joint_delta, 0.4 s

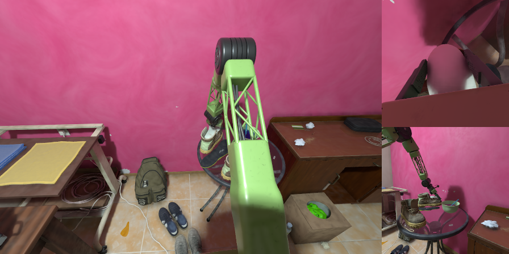R joints 3 47 107 -123 18 -32, 968 -107 84, 54 -28 -79, -51 -86 -4, 82. Torso joints 537. Base. Camera 27 186 793, 80 -8 -60, -10 -99 0

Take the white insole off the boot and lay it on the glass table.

R500496500508498491494 B500500500
